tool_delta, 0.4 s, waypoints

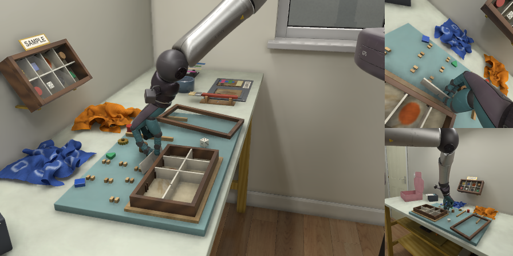R -105 445 838, 26 96 -8, -92 27 28, 0, tips 15 39 124, 24 54 126, 7 53 125, -10 40 63, -21 39 57. Base. Camera 1309, 0 41 91, 100 1 0

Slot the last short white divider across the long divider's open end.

R501490468501500500500t501511496i499494497m499494497r500500495l500501496 B500500500
